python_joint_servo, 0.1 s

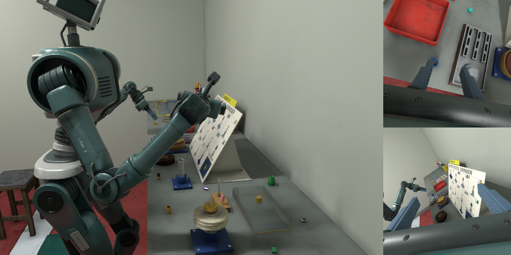R joints 24 22 12 109 -78 88 -28, 450 -172 1142, 22 97 -10, 93 -24 -28, 110. L joints -27 21 65 118 -121 88 -27, 246 556 921, 59 5 -81, 14 -99 5, 50. Torso joints 441. Base. Camera 356 -1069 1320, 6 96 -28, 100 -7 -3
right.servo_j([0.413, 0.389, 0.202, 1.902, -1.368, 1.540, -0.481])
right.gripper.move(0.110)
left.servo_j([-0.478, 0.365, 1.139, 2.058, -2.104, 1.532, -0.478])
left.gripper.move(0.050)
torso.move(0.441)
base.move(0.000, 0.000, 0.000)

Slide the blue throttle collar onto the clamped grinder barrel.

left.servo_j([-0.465, 0.369, 1.070, 2.004, -2.251, 1.495, -0.386])
